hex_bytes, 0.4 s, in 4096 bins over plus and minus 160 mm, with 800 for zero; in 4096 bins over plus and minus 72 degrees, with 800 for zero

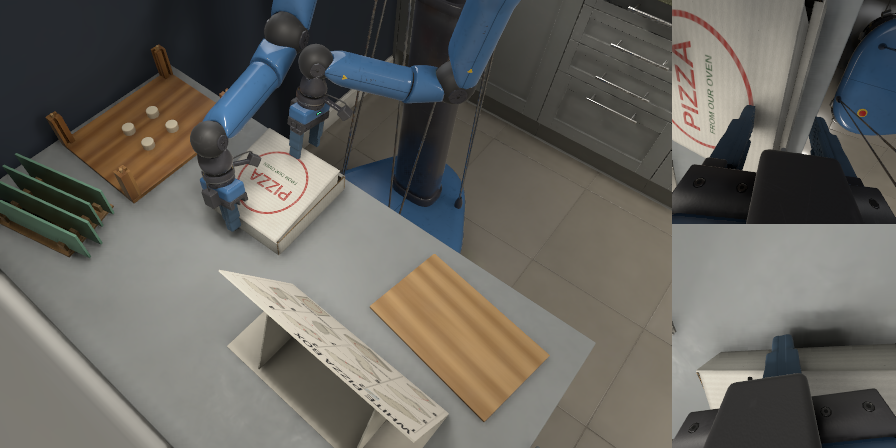R -246 1067 726, 9 96 -27, -76 24 60, 0. L -87 1029 925, -16 97 -20, 59 26 76, 62. Base. Camera 1109, -1 83 56, 100 1 0

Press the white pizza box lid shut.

800800800800800800FFF7F885C936800800800566800800800
